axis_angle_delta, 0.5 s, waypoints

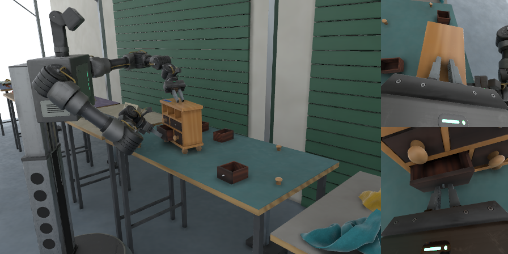R 463 105 71, 70 31 -65, 40 -92 0, 18. L 587 103 257, 25 -73 -63, -95 -32 -1, 18. Base. Camera 528 -1537 574, 6 96 -27, 100 -8 -3

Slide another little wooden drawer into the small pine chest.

right position: 4.4 1.8 -0.4; rotation: -0.28 -0.96 0.02 0.4
left position: 0.2 0.1 -0.8; rotation: 0.88 0.48 0.04 0.9
